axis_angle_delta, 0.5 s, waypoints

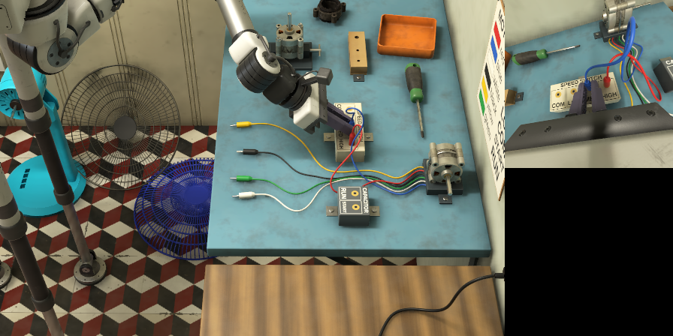R 823 -89 54, 76 -2 -65, -3 -100 -1, 10. Camera 685 -1260 1238, -3 67 -74, 100 0 -4

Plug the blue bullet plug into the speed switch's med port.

position: 0.0 0.0 0.2; rotation: 0.28 0.96 -0.01 0.7; gripper: 2.2
